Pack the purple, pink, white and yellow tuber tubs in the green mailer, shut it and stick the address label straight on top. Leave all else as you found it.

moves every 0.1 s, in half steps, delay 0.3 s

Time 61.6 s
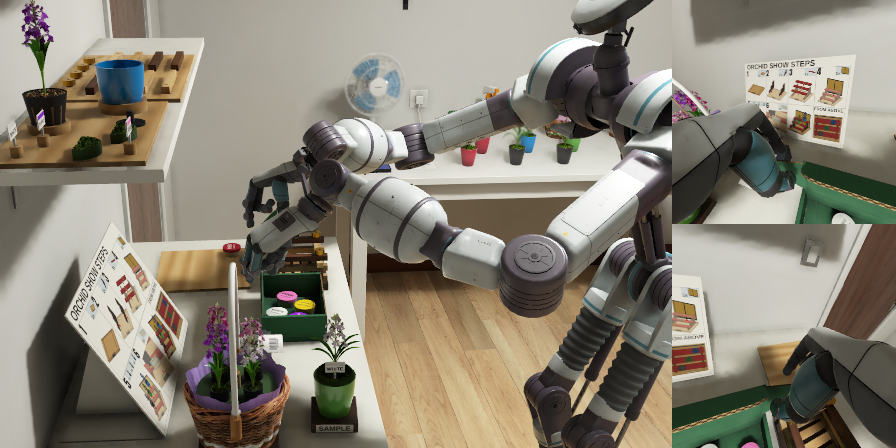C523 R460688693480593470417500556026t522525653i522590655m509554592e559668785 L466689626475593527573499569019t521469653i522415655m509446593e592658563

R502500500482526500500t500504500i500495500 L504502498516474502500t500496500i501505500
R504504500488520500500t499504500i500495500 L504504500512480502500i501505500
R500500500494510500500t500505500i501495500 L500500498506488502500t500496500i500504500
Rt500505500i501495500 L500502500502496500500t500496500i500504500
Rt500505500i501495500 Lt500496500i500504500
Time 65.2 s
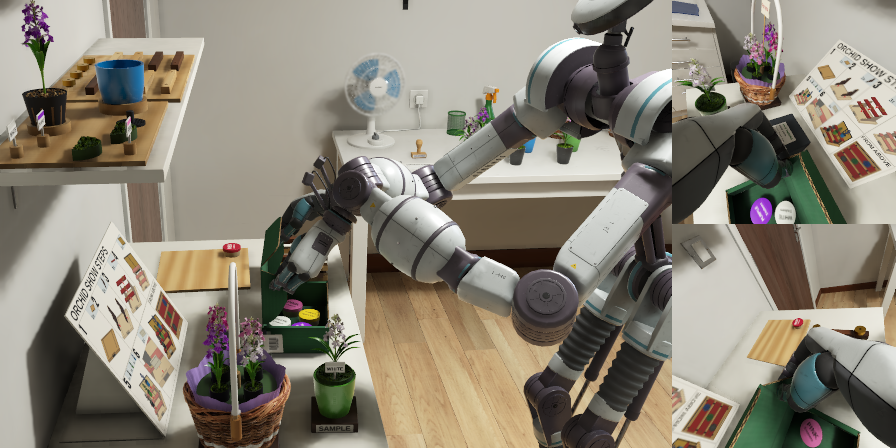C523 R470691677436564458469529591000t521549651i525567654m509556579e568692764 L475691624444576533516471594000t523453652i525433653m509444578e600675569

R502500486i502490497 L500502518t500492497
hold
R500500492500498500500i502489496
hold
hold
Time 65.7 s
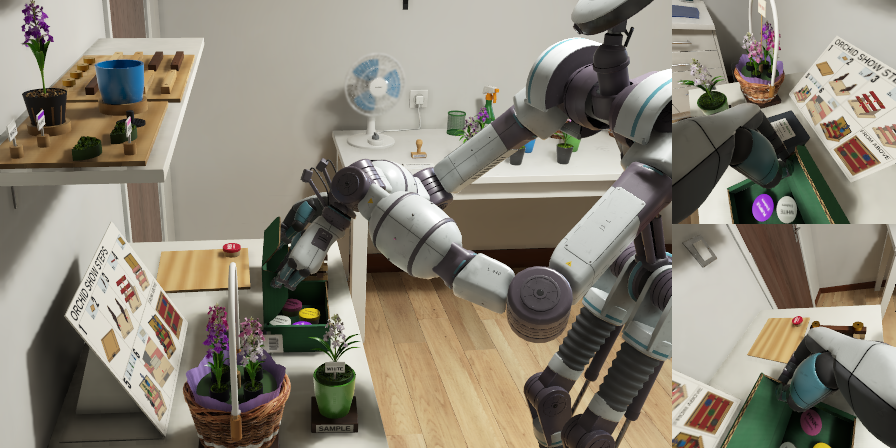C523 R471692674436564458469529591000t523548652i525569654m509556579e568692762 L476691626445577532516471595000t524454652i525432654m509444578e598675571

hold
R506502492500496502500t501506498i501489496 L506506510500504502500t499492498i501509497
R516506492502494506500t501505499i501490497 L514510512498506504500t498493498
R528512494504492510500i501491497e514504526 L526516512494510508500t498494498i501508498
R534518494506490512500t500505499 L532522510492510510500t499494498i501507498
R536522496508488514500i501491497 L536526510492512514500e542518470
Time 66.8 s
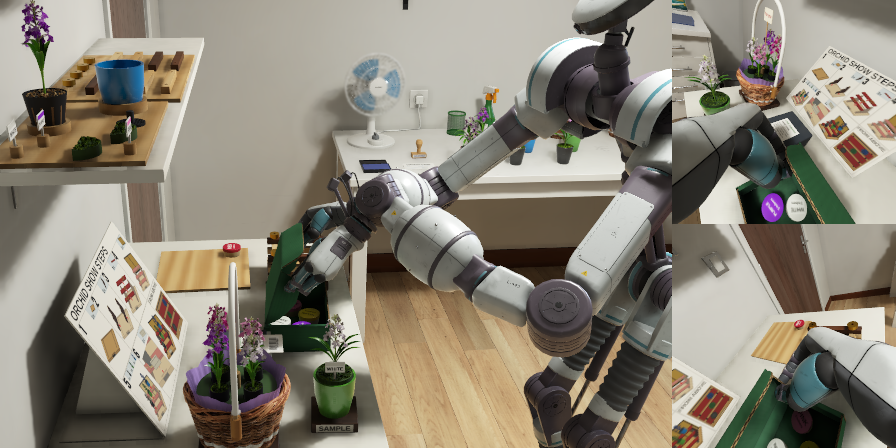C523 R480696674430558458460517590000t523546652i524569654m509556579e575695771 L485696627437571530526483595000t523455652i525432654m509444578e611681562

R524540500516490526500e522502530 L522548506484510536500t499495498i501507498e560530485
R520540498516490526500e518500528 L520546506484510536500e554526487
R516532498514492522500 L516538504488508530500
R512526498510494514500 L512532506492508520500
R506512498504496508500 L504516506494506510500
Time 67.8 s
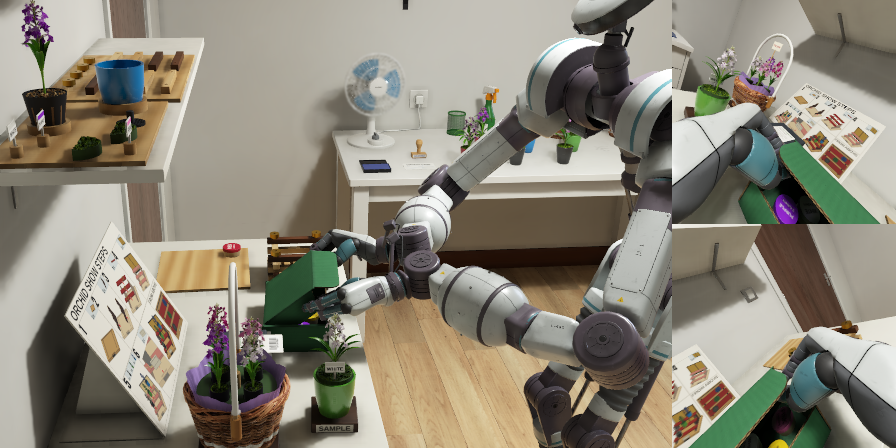C523 R489707676419542460451486586000t523546653i525569654m509556579e583696780 L493708627414543527536514592000t524454652i525431654m509444578e630691557

hold
R498502498t499504499i501494498 Lt498496499i501507498
Rt500501500i500498500 L498506504t498498499i501506498
R500502500t500499500i500501500
R500502500 L498504502t497499499i501505498m500500501
R498502502502498500500t500499500i500500499 L500504500i501504499
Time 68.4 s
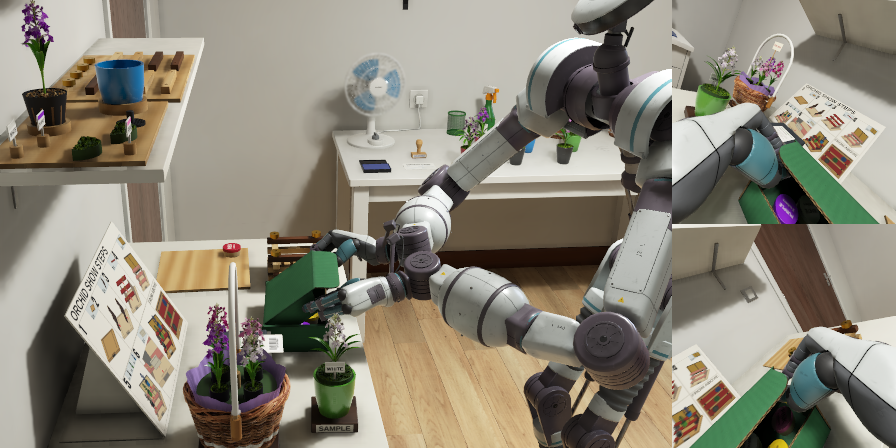C523 R489707676419542460451486586000t523545653i525569654m509556579e583696781 L494708627413542527536514592000t523454652i524430655m509444578e630691557

R500500502t500498500 L500504500m500501502
R512494506t500496500i500502500 Lt498499500m500501502
R526486510t500493500i499507500m500499503 L498502502t499499500
R540478522t499490501i498512500m500500505e510490530 Li500503499m500500502
R546474532t499488501i498514500m500499510e512484540 Lt499498499i500503499
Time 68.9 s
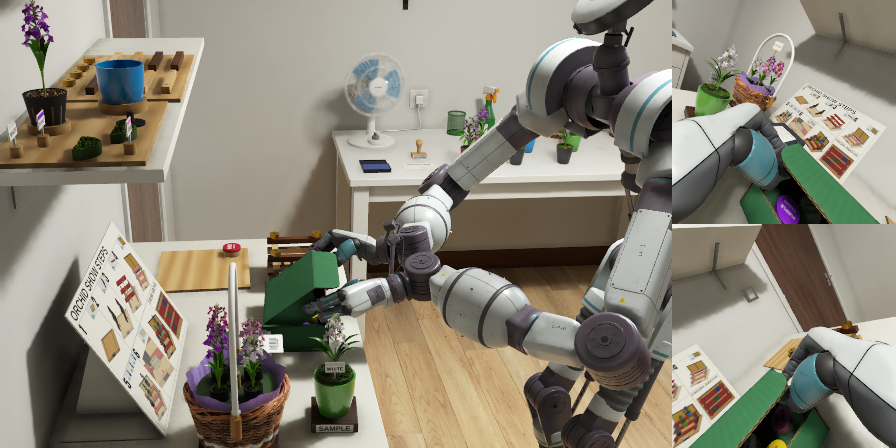C523 R489707676419543460450485585000t523544653i524572654m509556579e583696782 L493708626414542527536514592000t522455652i525431654m509445580e631691557

R540474536508494500500t499490500 L500502502t500497499
R534480532518488500500m499501505
R536482518534476500500m499500503 Lt500498500
R542478498548466500500t500499500m500500503e485442556
R536462470558458499500e464438536 Lm500500501
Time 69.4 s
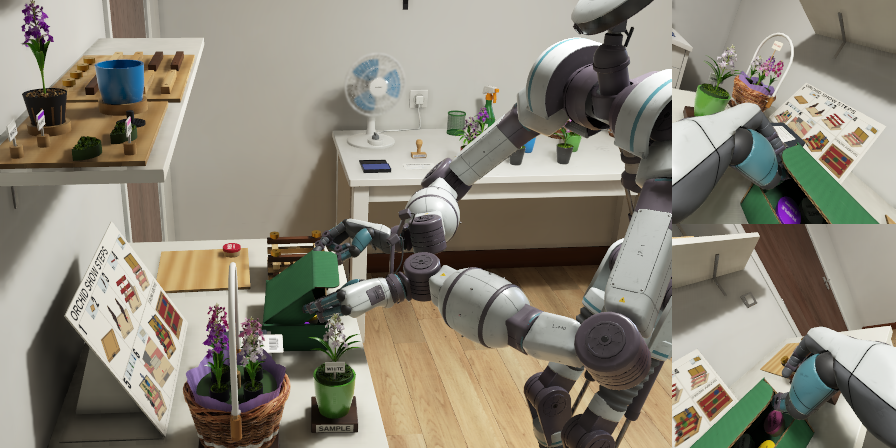C523 R499701683420544459448482583021t522529653i522588654m509554589e586691793 L493708626414542528537514592000t521455652i525432654m509445582e631691557

R523448446560456499500m500500502e448440513
R507442426558454499500e434442491
R493442414558452497500e426440477
R479452412558452497500e422438469
R467462416558452499500e422434463
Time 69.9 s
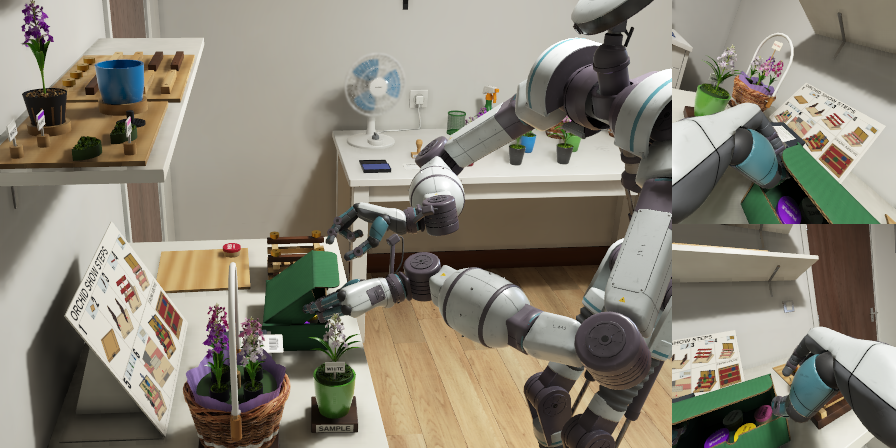C523 R508693677434563460426451547024t521528653i522589654m509554592e576677799 L493708627414543528537514592000t521455653i525432654m509445583e631691557

R455482424556454499500e430436463
R449494433550458499500e440440465
R455500450536468500500e456452472
R470504468522478500500e472470482 Lt500497499
R486502486e488486494
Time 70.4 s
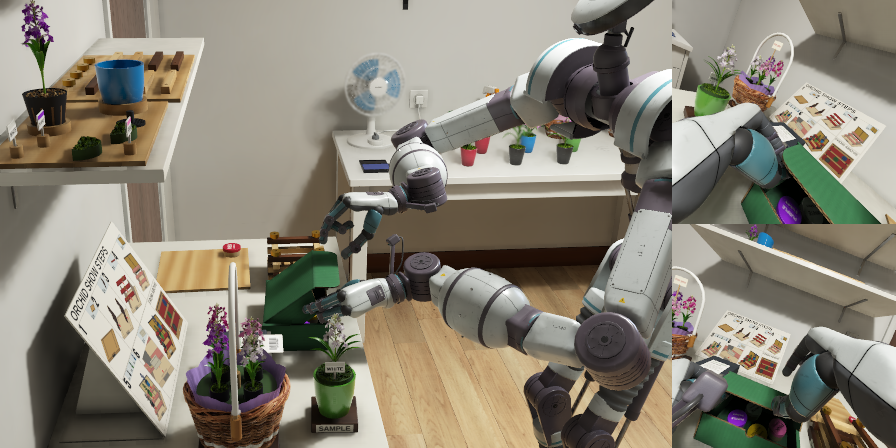C523 R501685656448581475419444486024t521528653i522589654m509554592e558662789 L493709627414543528537514592000t522455653i525432654m509445583e631691557

R494500496
hold
R498500500500500500500
hold
Lt499498500i500502500
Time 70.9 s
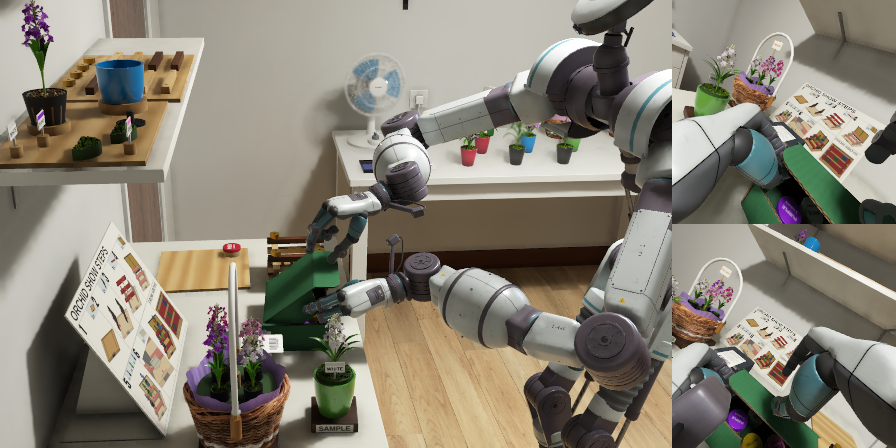C523 R496685651451585480422447468024t521528653i522589654m509554592e554658787 L493709627414543528537514592000t522455653i525432654m509445583e631691557

R500504500 Lt500499500i500501500
R500508502 L500502498t500501500i500499500
R498516504 L500502496
R498522504 Lt500501500i500499500
R498520504 L500500496t500501500i500498500
R498512502 L502498496t500502500i500498500
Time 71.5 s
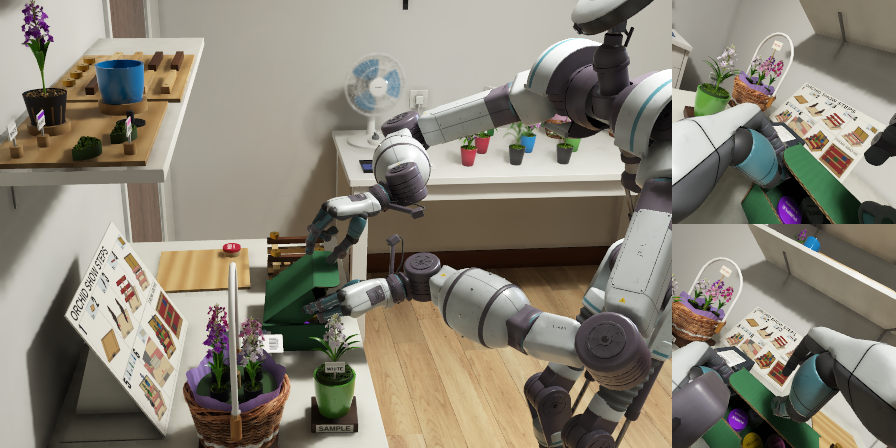C523 R496687651451585480422447468024t521528653i522589654m509554592e555658787 L493709626414543528537514592000t522457653i525431654m509445583e631691557

R498506502 L514492494
L528486490e516490480
L542478482t500500499e526486470
Rt499499500 L544472472t499499499e534480462
L528476464498504496500t499499499i499498500m500500501e528470458
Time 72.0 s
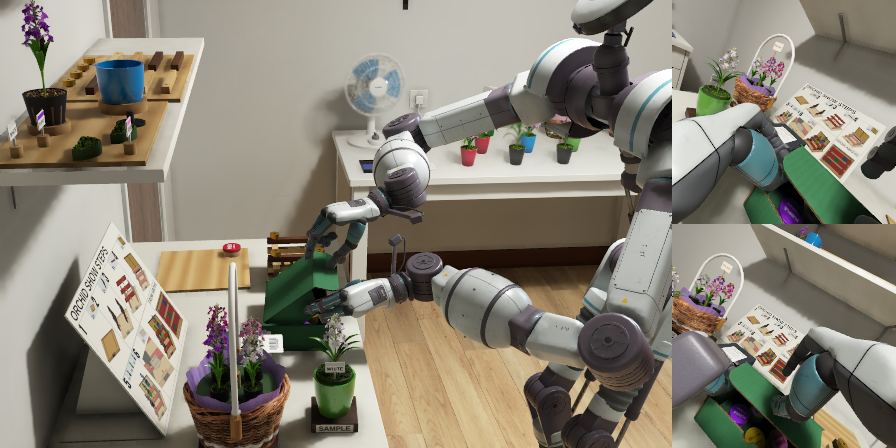C523 R496690652451585480422447468023t522528653i522589654m509554592e556660787 L496708625414543528537514592003t522460653i525429654m509445583e633690555

L498478458494512488500t499499500i499497500m500500503
L456484454488524476500t500500501i500497501
L422484457484536464500t500500501i500497501m500500503
Rt499498501 L400480469484542458500m500500503e438418471
L390474485484546458500m499501506e424442501
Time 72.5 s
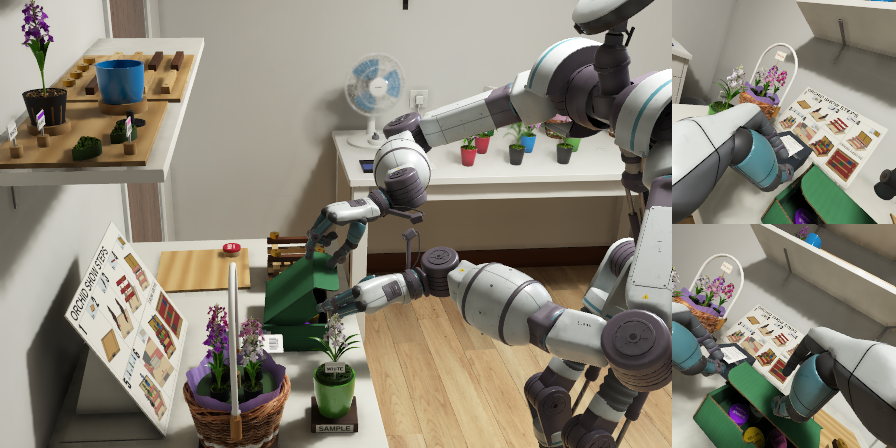C523 R496689652451585480422447468023t521528653i522589654m509554592e556660787 L499702616420551532545515588003t522459653i524426655m509445585e637680543

L384478511484550462500m499501506e404454525
L380478531486552468500
L389490555488554472500
L401500571488556476500
L417514583490556478500
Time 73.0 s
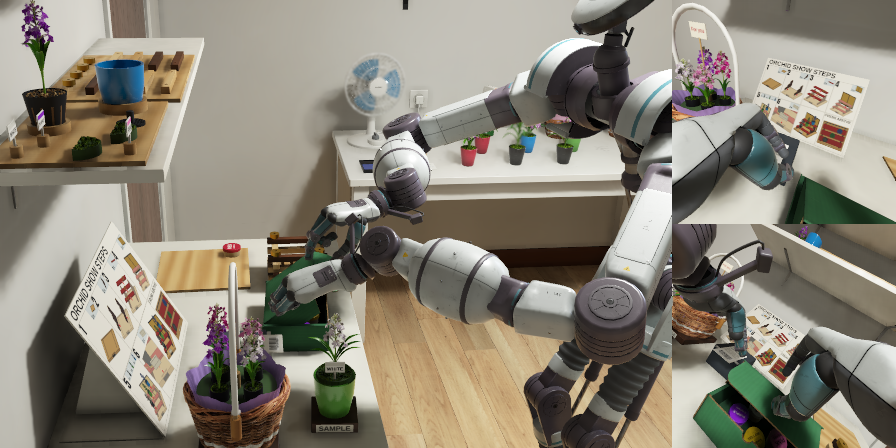C523 R496690652451585480422447468024t521528654i522589654m509554592e555660787 L473699616460578548580505559003t522459653i524425655m508446593e615663544

L427518585490556482500
Rt500499499 L437526585492552484500
L447534587492548486500
L469548576494536492500
L493556558496520496500
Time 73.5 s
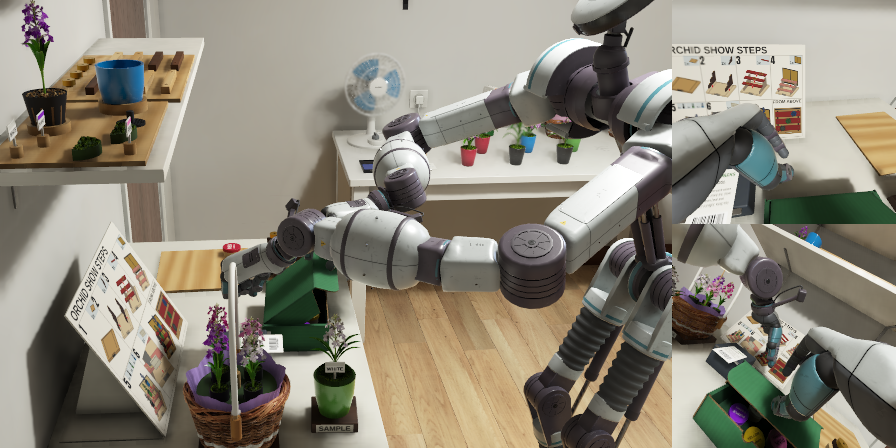C523 R496690652451585480422447468024t521527654i522589654m509554592e555660787 L453703635501586551599491514003t522459653i524425655m508446593e585649566

L512564536e496524528
Rt500500501 L518560522e508524508
L518552514500500502500e512524502
L514544512e510522502
L508526508
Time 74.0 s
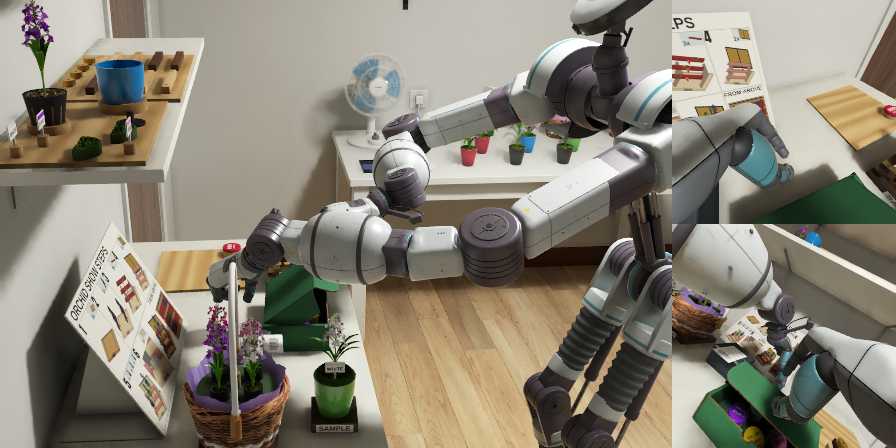C523 R496689652451585480422447468024t521527653i522589654m509554592e555660787 L452717649513587547599486497003t522459653i524425655m508446593e578653583

L504514504
Rt500500499
hold
hold
hold
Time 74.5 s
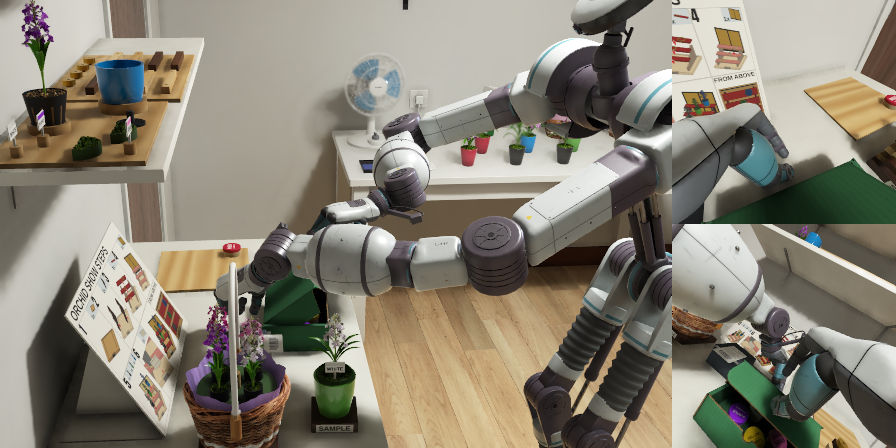C523 R496690652451585480422447468024t522527654i522589654m509554592e555660787 L454723651513587547599487497003t522459653i524425655m508446593e579656583

R498506498500504498500 L502500498
R496512498500506498500 L506498496
R492522496502508496500 L510500496
R490528496502510494500t500499501e494508480 L510500496
R486530496504512492500
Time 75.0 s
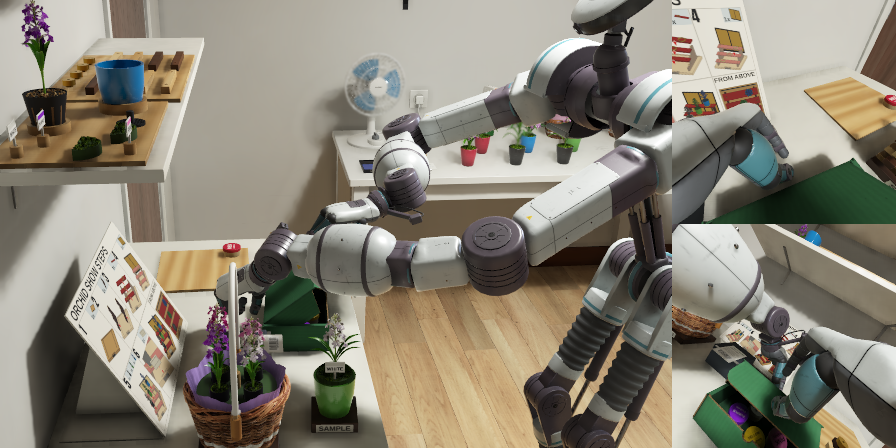C523 R495691652451585481420448469023t521528653i522589654m509554592e555661786 L455723650513587547599487497003t522459653i524425655m508446593e579656582

R478526498504512492500 Lt500502500
R476526498504510488500
R472524500504508488500t500502500
R474524500504506488500 Lt499504501
R478526500504504490500t499504500
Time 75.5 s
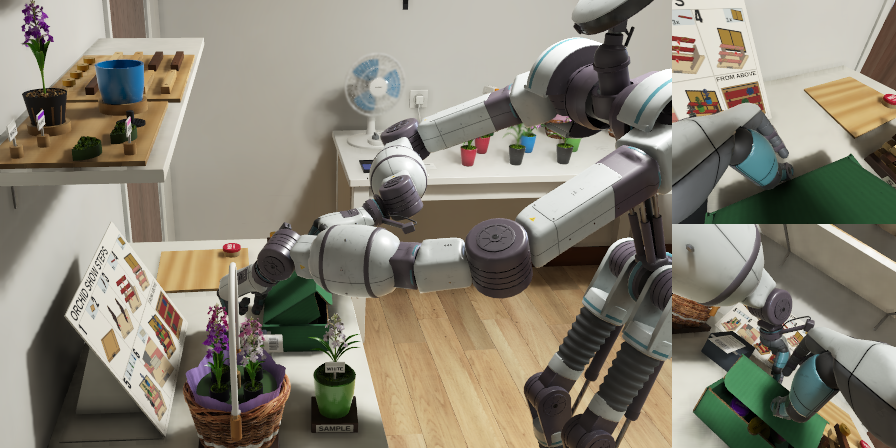C523 R492697651457589488414455476026t521526654i522589654m509554592e553663780 L456723650513587547599487497001t522457653i524425655m508446593e580656581

R486528500502500494500 Lt499505501
R494532500t499506499 Lt499506501
R502534502t499507499e506510502 Lt499507501
R504532502t499508499e504510502
R504526502e506508502 Lt499507501
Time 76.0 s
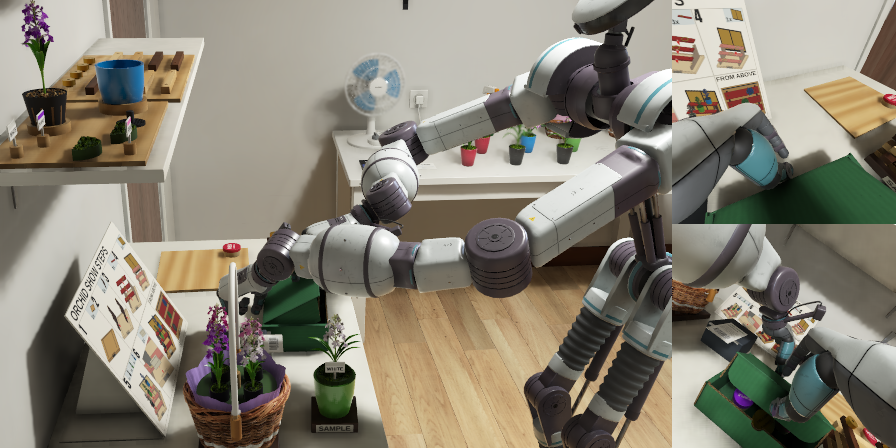C523 R489704651464593491410463477027t521524654i522589654m509554592e553664777 L456723650513587547599487497001t522457653i524425655m508446593e580656581

R504520500t500505499i500498500
R502512500t501507499i501494500m500500498 Lt499508502
Rm500499496
R498508500i501494499
Rt500507499m500500496 Lt499507501
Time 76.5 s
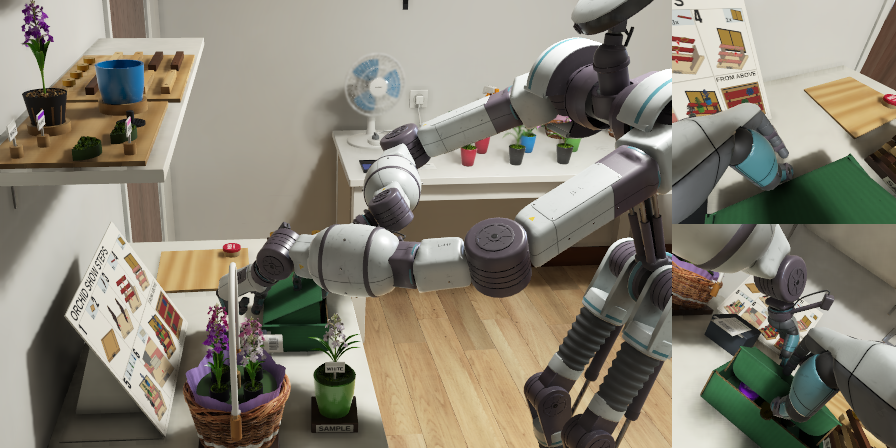C523 R491708651463593491410462477026t521526654i522590655m509555592e554665778 L456722650513587547599487497002t521458653i524425655m508446593e580656581

Rm500500496
Rm500500496
Rm500500496
Ri500496500
R500506500502500494500t500503500i500498500m500501500
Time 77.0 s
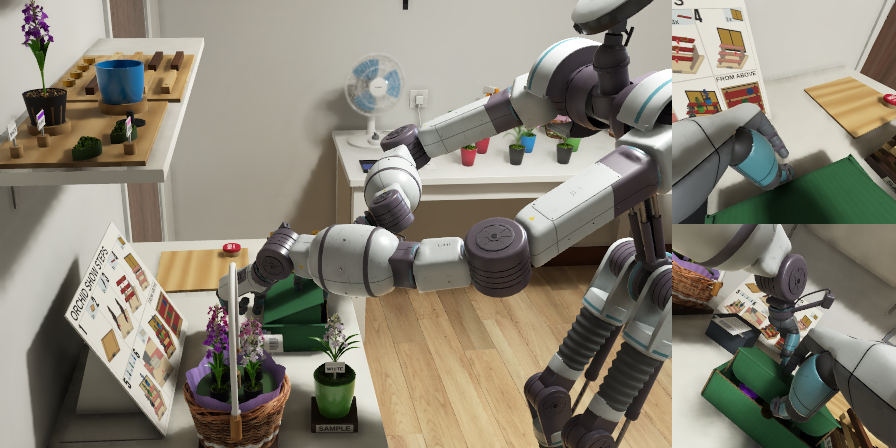C523 R491709651463592491410462477025t522526654i522588654m509554585e554666778 L456723650513587547599487497004t521459653i524425655m508446593e580656581

R502508500504500488500t500499500i500501500m500500502
R504510500506500480500
R508512498508500472500
R508516498510498466500t500502500i500499500
R506520496510498464500i500499500e480480478
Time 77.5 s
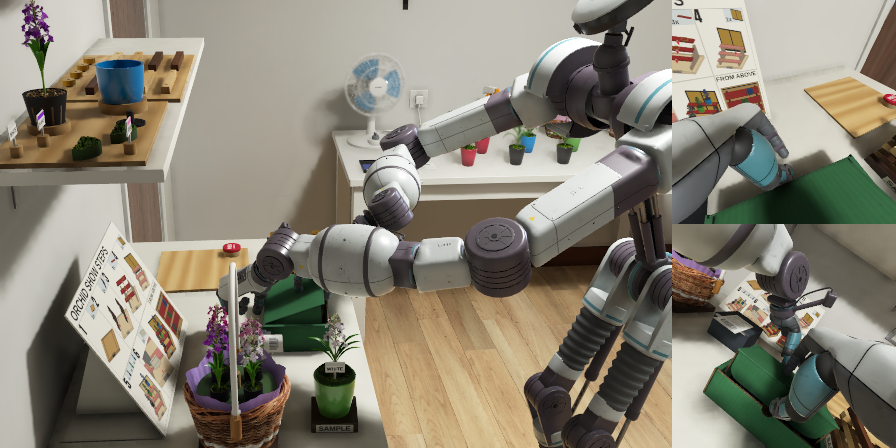C523 R492709651469595492408468477030t522522654i522591654m509554585e553665777 L456722650513587547599487497004t521460653i524425655m508446593e580656581

R504522498508498470500e482484480 L502502500t500503500
R504518498506500478500t499502499
R504514500504500486500 Lt501500500
Ri501497499
Rt499501500i500499500m500500504 Lt501499500
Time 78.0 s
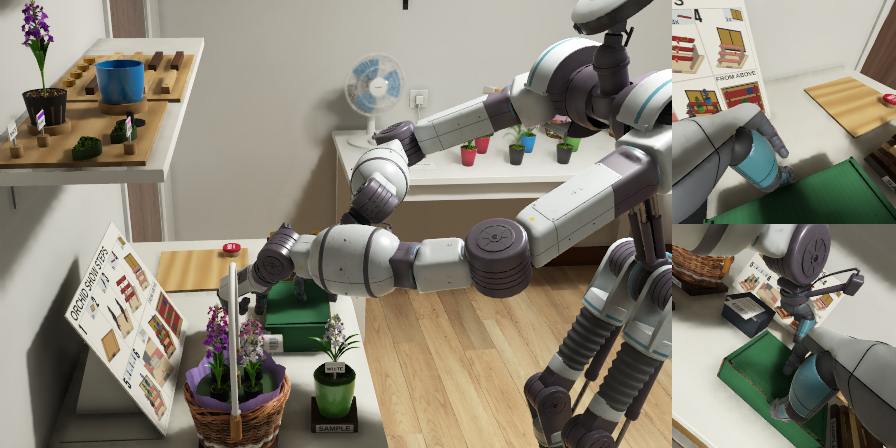C523 R494713651494600498403494475030t522523654i522593654m509554585e549661772 L456723650513587547599487497008t521463654i524425655m508446593e580657581

Rt500502500m500500508 Lt500497500
R502506500t501506499i501494500m500500505 Lt500497499
R500496500t501513498i502487499m500500499 L496490498t500501499i499496499
R500480500t501520496i503479496m500500496 L494474496t500506500i499492500
R496462502500496502500t499496501i499501501m500500499 L496456492500498502500t500510500i498489500
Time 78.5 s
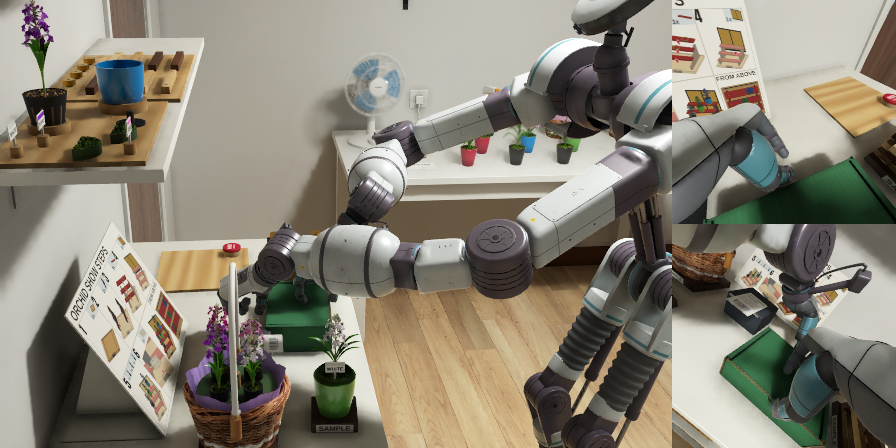C523 R494713651496600499403496475028t521526653i521594654m509554591e549661772 L456723650513587547599487497006t521461654i524425655m508446593e580657580

R492452508496492506500i498509502m500500503 L500446488498498504500t500509500i498490500
R486460518492482510500m500500503 L510452478494494510500i499494500
R486480518492484508500m500500503 L510470482
R494496510496492504500i500501500 L506492492498498504500
hold
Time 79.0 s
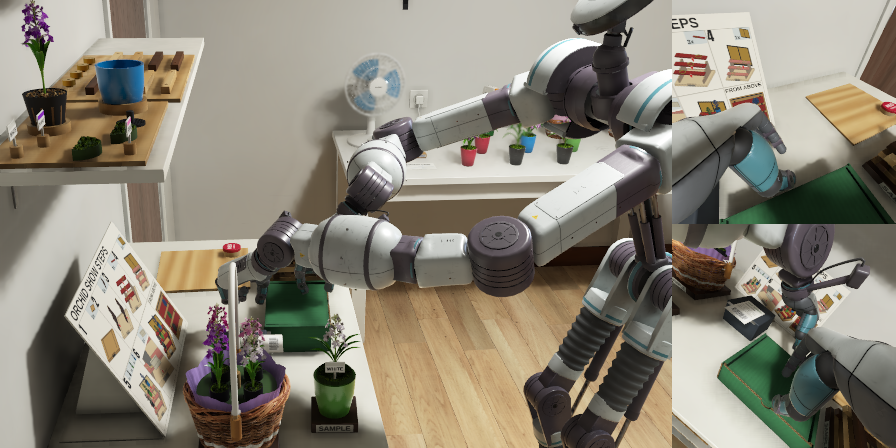C523 R493705652492600496405492469024t521527653i522590655m509554591e549658776 L456712647509589545600491499022t521471653i522412655m508446593e582652575

Rm500501501
hold
L502500500
L502498500
R496498506498494504500 L506494490496498506500
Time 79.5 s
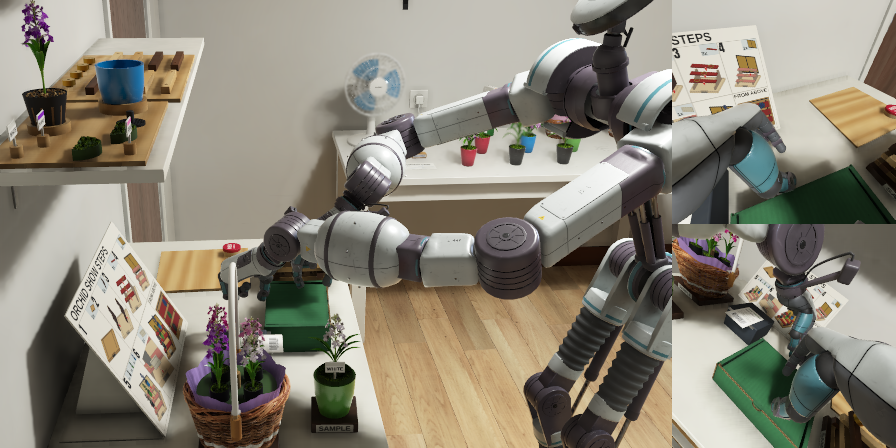C523 R492704653491599494407489466027t521526653i522591655m509554593e550657779 L456711646507589545600492500023t521472653i522412655m508446593e583652572

R488496512494488508500 L514488478492494512500
R476490524490476514500 L530480458486488524500
R468486534484466520500 L543474446482484534500
R460482546480458526500 L553474437478482540500
R458482550476454530500 L557480437478480542500
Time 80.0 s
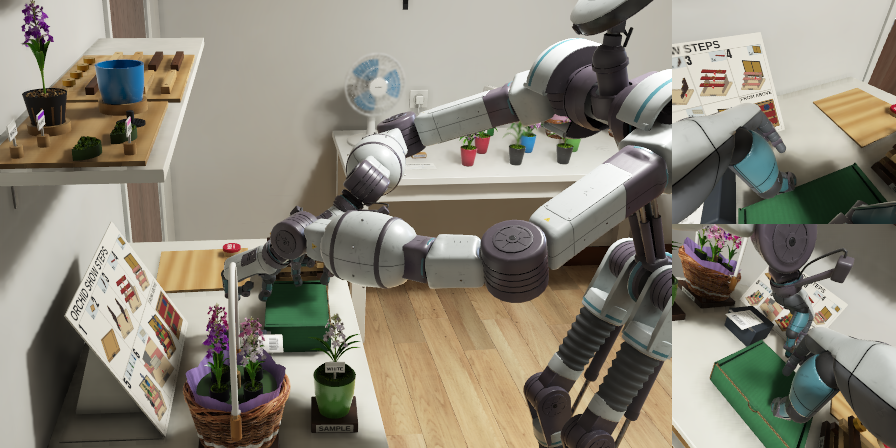C523 R489703656486598490411483458027t521526653i522591655m509555593e552656785 L459709641497592540600502505023t521472653i522412655m508446593e588652565

R457484550476456530500 L557488435476480544500
R460488546476460528500 L559496431476482546500e600570457
R470490536482470522500 L559504427476482548500e604576467
R480494524488482516500 L559512425476482548500e608582481
R492498510492492508500 L555524427476484546500e604586495
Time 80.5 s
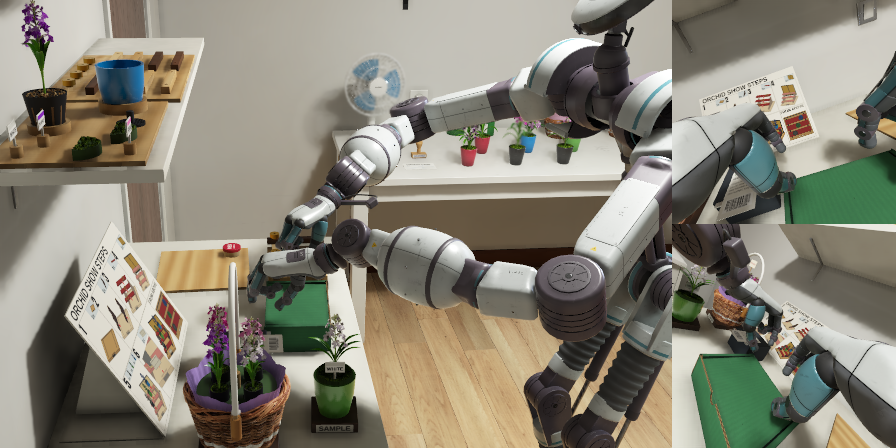C523 R478698666470589464440454435027t521526653i522591655m509555593e562649804 L471704623456588517590541517023t521472653i522412655m508446593e611664548

L547528430478488544500e598578505
L533532446482492534500e574562509
R498500500500500500500 L520526462488494524500e548542512
L508518480494496514500
hold
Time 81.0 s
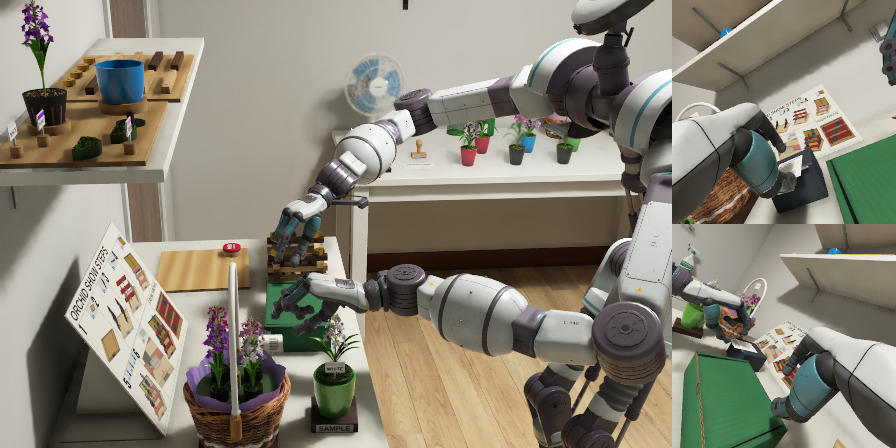C523 R475697669467584456449445433027t521526653i522591655m509555593e564647807 L483707605425566496565574515023t521472653i522412655m508446593e636682545

hold
hold
hold
hold
hold
L498500498
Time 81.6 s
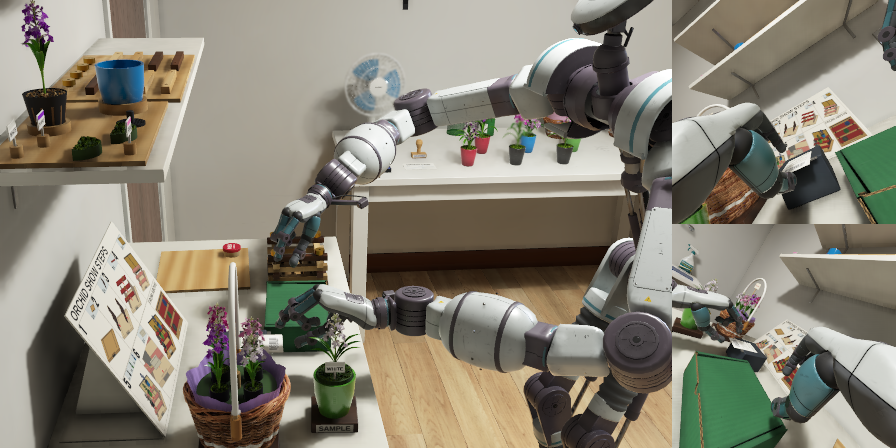C523 R475697669467584457449445433027t521526653i522591655m509555593e564647807 L484709602421561493560579515023t521472653i522412655m508446593e639685547

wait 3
L496506500t500497500i500505500
L490510498t500495500i500506500
L482516498t500495500i501507500
L476518498t500496500i501507500
L476518498t500496500i501507500
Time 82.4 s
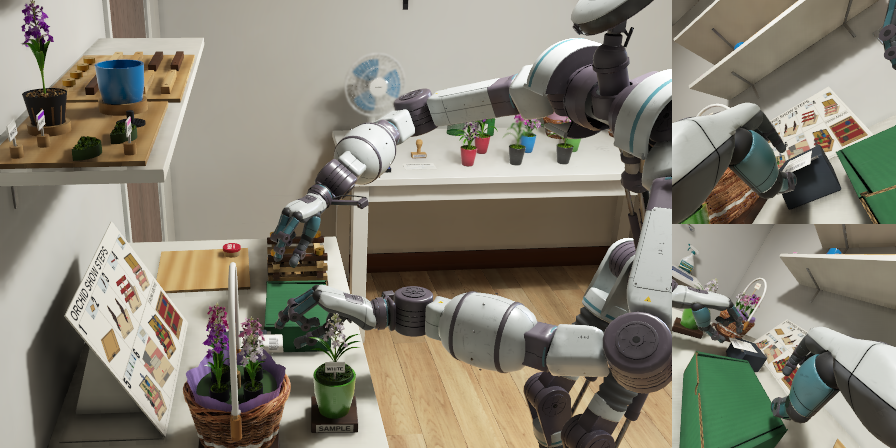C523 R475697669467584457449445433027t521526653i522591655m509555593e564647807 L483709602421561493560579515020t521471653i522414655m508446593e638686547

L482516498i501506500
L490508498t500496500i501506500
L498504500t500496500i500506500
Lt500496500i500506500
Lt500496500i501506500
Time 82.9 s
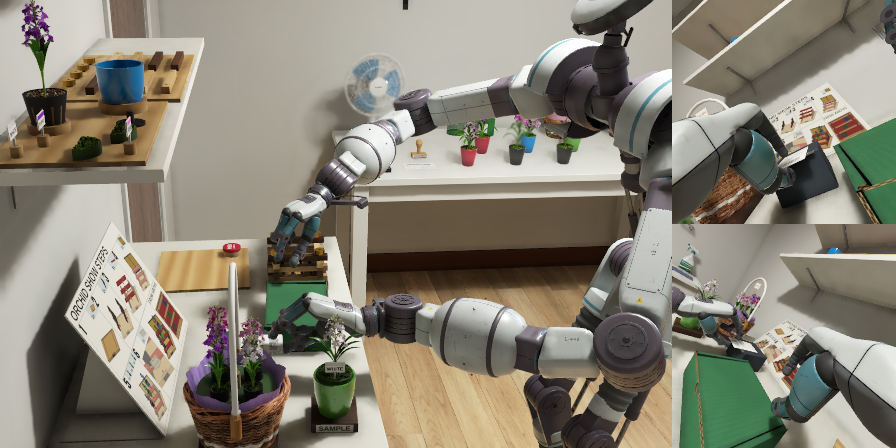C523 R475697669467584457449445433027t521526653i522591655m509555593e564647807 L478714601421561493560579515009t521464653i524424655m508446593e635688551

Lt500496500i501507500
Lt500496500
Lt500495500
Lt500498499i500503499
Lt500494498i501509497m500500497
